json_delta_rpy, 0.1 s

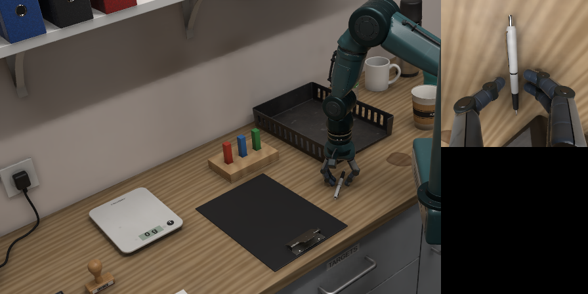R 311 339 874, 0 0 -100, 19 98 0, 22, tips 0 -19 122, 10 17 123, -10 18 123. Camera -970 339 1769, 83 20 -51, 17 -98 -11

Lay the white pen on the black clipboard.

{"arm": {"grip": 0.13, "thumb": {"thumb_x": 0.0, "thumb_y": 2.5, "thumb_z": -0.1}, "index": {"index_x": 0.0, "index_y": -2.9, "index_z": 0.0}, "middle": {"middle_x": 0.0, "middle_y": -2.5, "middle_z": -0.2}}}
